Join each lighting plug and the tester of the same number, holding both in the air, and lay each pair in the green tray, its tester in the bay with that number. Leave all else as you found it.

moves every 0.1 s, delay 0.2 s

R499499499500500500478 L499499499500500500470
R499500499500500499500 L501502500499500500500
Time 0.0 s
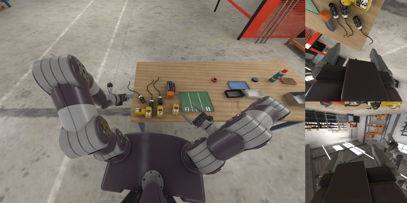C559 R561656330438507578425523438094e610585292 L454651353530573561406532509094e444543296

R499501500501499497500 L503505503497500500500
R498503500501497494500 L506511507494499501500
R496505500502495490500 L508517511491497502500
R495506501502494487500 L511523516488495504500
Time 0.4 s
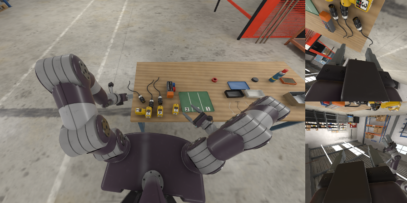C559 R561657331438509578426526438072e610585293 L455653355530576558406532508064e444544298

R495508501502494484500 L514527519487493505500
R495509501503493483500 L515528520488490506500
R495509500503492483500 L515529521489488507500
R495508500503492483500 L514528522490487507500
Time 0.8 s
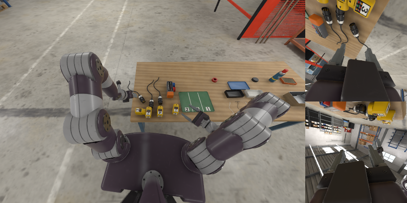C559 R558661331434521572441544432072e606580295 L462666363519588544403525492064e452550311

R495508500503493483500 L514528522492486507500
R495508500503493483500 L515528521494485508500
R495509500503493483500 L515527521495485508500
R495509500503493483500 L513523519497485507500
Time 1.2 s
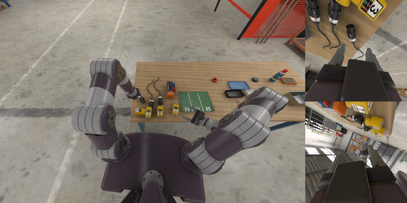C559 R557664331433533566459558429072e602577297 L468678371503594535405513472064e460560317

R495509501503492483500 L511521518498487506500
R496509501502492483500 L509516514499490505500
R496508501502493483500 L506511509500493503500
R496508500503493483500 L502505504501496501500
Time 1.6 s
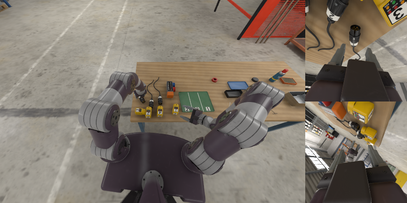C559 R555669332436547560484569429072e597573300 L474688379487595528412502453064e469577320

R496508499503493483500
R496508500503493483500
R496508501503493483500
R497508502503493483500
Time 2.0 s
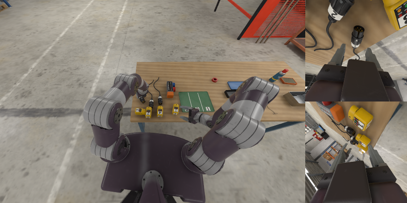C559 R554673333443560556509572432072e590569302 L475690381483595528414500449064e472582322

R497508502503493483500
R497508501503493482500
R498507501503493482500
R498507501503493483500
